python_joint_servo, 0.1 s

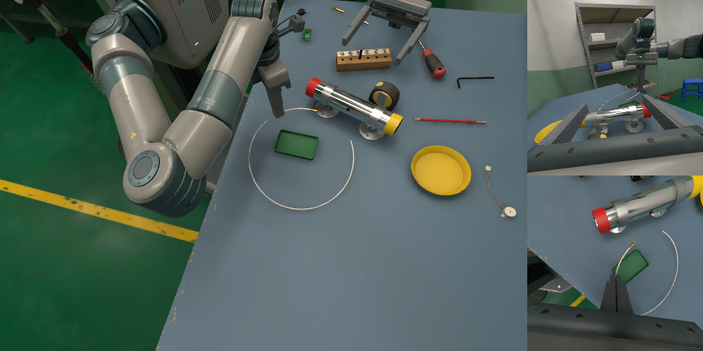R joints 99 39 -80 136 -81 100 45, 437 -161 96, 12 -5 -99, 79 -61 13, 1. L joints 48 36 -35 98 -51 66 -59, 584 59 151, -13 -99 -7, -99 13 -2, 128. Torso joints 536. Base. Camera 703 -558 738, -30 32 -90, 87 48 -12
right.servo_j([1.723, 0.676, -1.391, 2.369, -1.407, 1.746, 0.787])
right.gripper.move(0.001)
left.servo_j([0.841, 0.635, -0.607, 1.714, -0.890, 1.148, -1.032])
left.gripper.move(0.128)
torso.move(0.536)
base.move(0.000, 0.000, 0.000)

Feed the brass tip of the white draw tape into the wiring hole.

right.servo_j([1.771, 0.703, -1.438, 2.348, -1.509, 1.749, 0.527])
right.gripper.move(0.000)
